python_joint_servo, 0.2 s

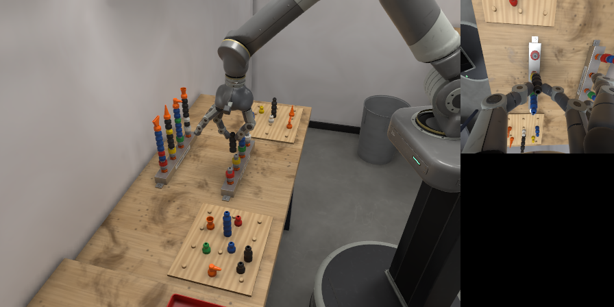R joints 17 34 -5 100 -9 51 -14, 597 -206 186, 5 -2 -100, 91 -40 5, 13, tips 0 -19 176, 30 108 169, 0 17 179, -30 109 169. Torso joints 804. Base. Camera 708 776 840, -8 -80 -60, -99 12 -2
arm.servo_j([0.294, 0.587, -0.094, 1.737, -0.157, 0.893, -0.249])
arm.gripper.move(0.013)
arm.move_thumb(0.000, -0.019, 0.176)
arm.move_index(0.030, 0.108, 0.169)
arm.move_middle(0.000, 0.017, 0.179)
arm.move_ring(-0.030, 0.109, 0.169)
torso.move(0.804)
base.move(0.000, 0.000, 0.000)

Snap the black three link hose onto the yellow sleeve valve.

arm.servo_j([0.327, 0.609, -0.096, 1.750, -0.145, 0.858, -0.276])
arm.gripper.move(0.000)
arm.move_thumb(0.000, -0.013, 0.174)
arm.move_middle(0.000, 0.008, 0.176)
arm.move_ring(-0.030, 0.108, 0.169)
